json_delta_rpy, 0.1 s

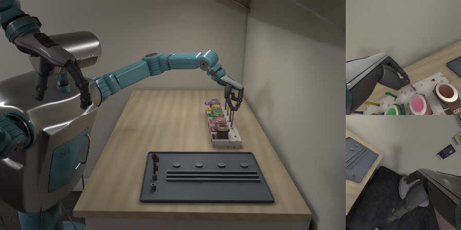R 445 -314 360, 0 0 -100, 100 0 0, 96, tips 15 -12 123, 21 106 124, 4 106 125. L 698 411 125, 11 -25 -96, -91 -40 0, 0, tips 16 -39 123, 17 -53 125, 6 -45 62. Base. Camera 880 -840 566, -32 88 -36, 94 34 0

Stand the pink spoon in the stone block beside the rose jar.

{"left": {"position": {"x": 0.3, "y": 0.3, "z": -1.8}, "rotation": {"roll": 0.6, "pitch": -0.9, "yaw": 0.0}}}
